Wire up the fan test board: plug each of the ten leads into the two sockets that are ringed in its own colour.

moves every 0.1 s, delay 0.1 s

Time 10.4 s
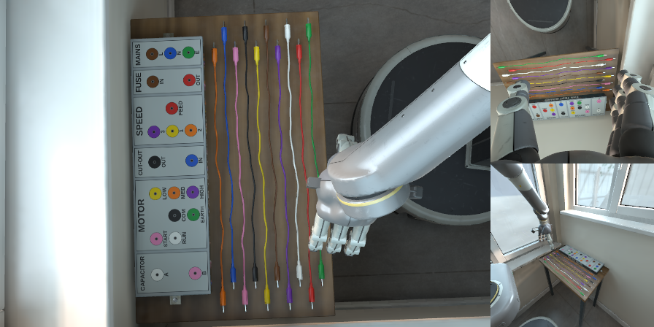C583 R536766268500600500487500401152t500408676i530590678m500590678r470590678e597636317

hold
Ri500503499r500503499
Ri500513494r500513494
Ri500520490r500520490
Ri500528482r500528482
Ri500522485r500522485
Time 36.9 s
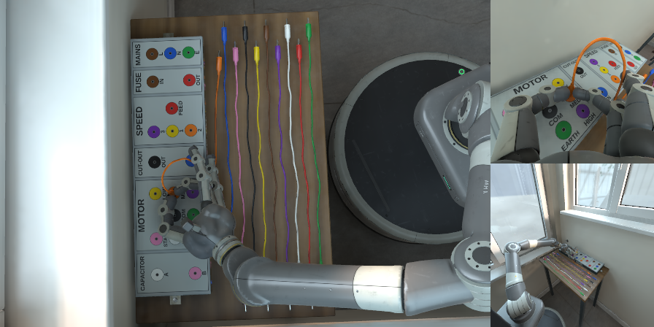C583 R459829274439548563566487574004t500484659i530595677m500511661r470601675e596769234

hold
hold
Rt500520486i500502499m500471478r500508495
Rt500513491i500512494m500481487
Rt500503496i500517491m500497495r500515490
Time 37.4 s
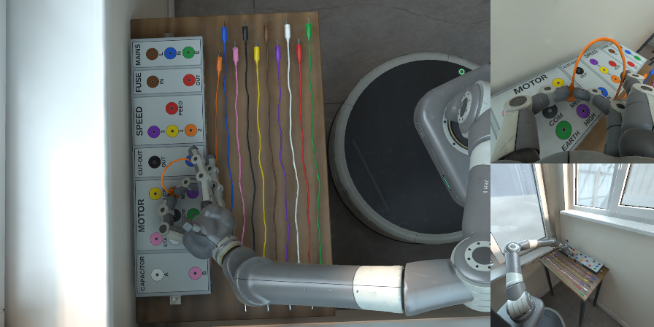C583 R459829274439547563566487574003t500484659i530595676m500511661r470603673e596769234

Rt500498498i500526483m500505498r500519485
Rt500497498i500520486m500506498r500516487
Ri500513489m500506500
Rt500498500m500503501r500508494
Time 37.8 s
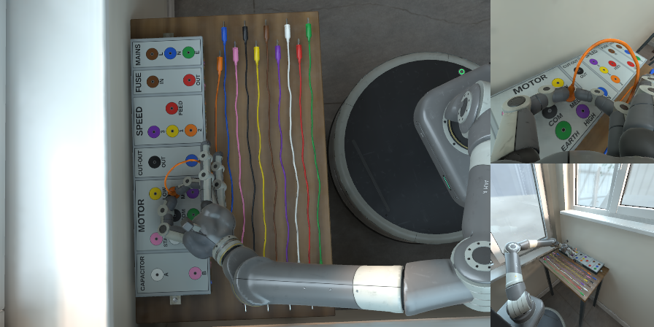C583 R459829274439548563566487574011t500482657i530622660m500516659r470617664e596769234

Ri500504496r500507494
R499500501499500498500i500503497r500507494
R499500503496501494500i500503497
R499499504493502491500i500503497
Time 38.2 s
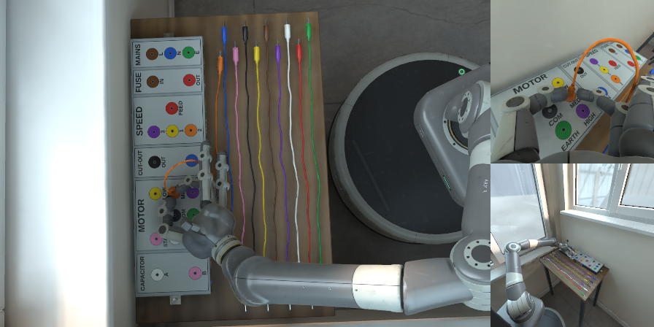C583 R459829274441552562566486574012t500481657i530620661m500517660r470625657e594766237

R498497503492502490500i500503497
R497495503492502489500i500503497
R497495503492502489500
R497496502493502491500i500506494
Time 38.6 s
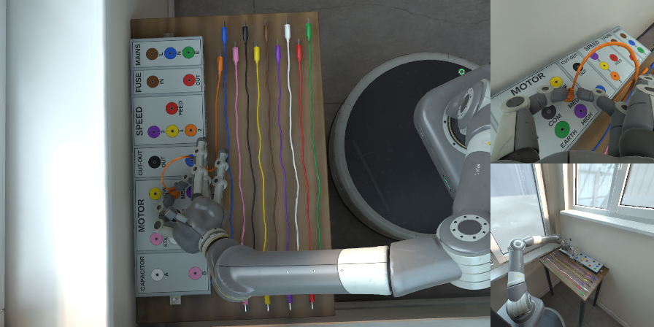C583 R458828275451565558566484573013t500481657i530618663m500517660r470625656e588760244

R499498501496501495500
hold
hold
hold
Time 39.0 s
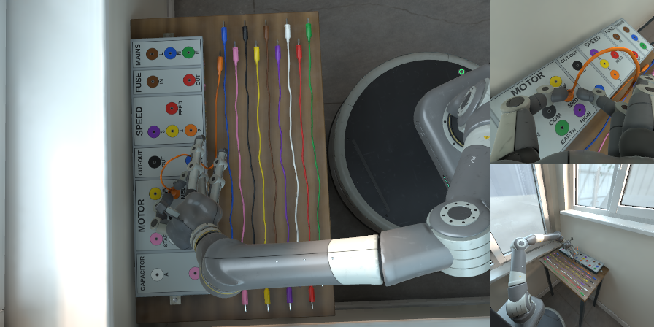C583 R458827275456571555566484573013t500481657i530619662m500517660r470625656e584758249

R499500501t500505500m500495500
hold
R499501501t500500501m500495500
Rt500498500m500495500
R500503502t500507496i500504496m500488493r500498502
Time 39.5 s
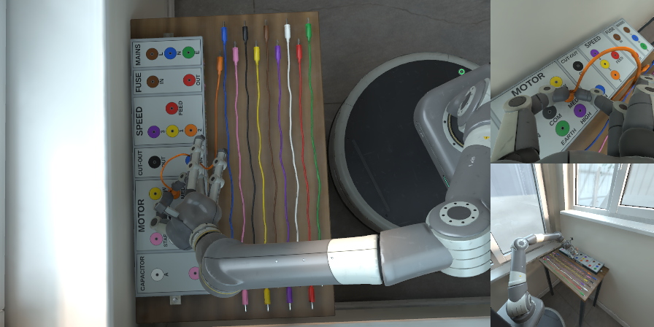C583 R457827275456571555566484573006t500483658i530619662m500513660r470625656e584758249

R500505501t500516491i500501499m500477484r500494505
R500507500t500523485i500497502m500469475r500491508
R500508501t500523485i500495504r500492507
R501511501t500523485i500495504r500492506
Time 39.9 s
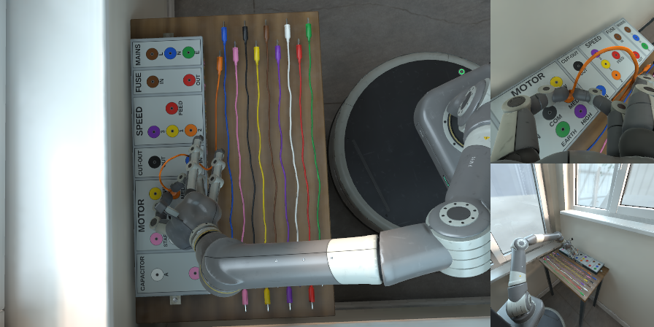C583 R457828275456571555566484573005t500482658i530616665m500511659r470620661e584758249

R501513501i500497502r500492506
R501514502500500499500t500523485i500498501m500468476r500493505
R501513502
R501514502i500497502
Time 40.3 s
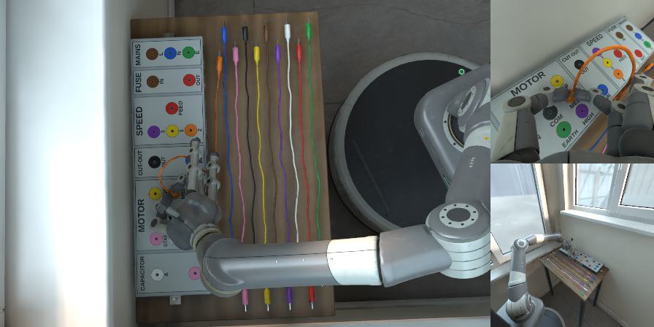C583 R457829275455571554566485574005t500483658i530609669m500511659r470608670e584758249

Ri500495503r500501499
hold
hold
Ri500497502
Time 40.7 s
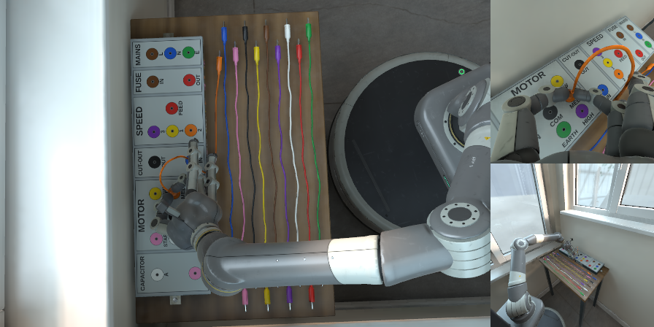C583 R457829275455571554566486574005t500483658i530605672m500511659r470605672e584758249

hold
hold
hold
Ri500501499
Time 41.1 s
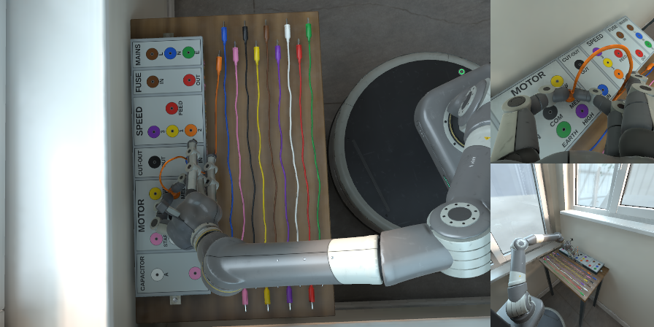C583 R457829275455571554566486574005t500483658i530602674m500511659r470603673e584758249

hold
hold
Ri500498501
R501513502
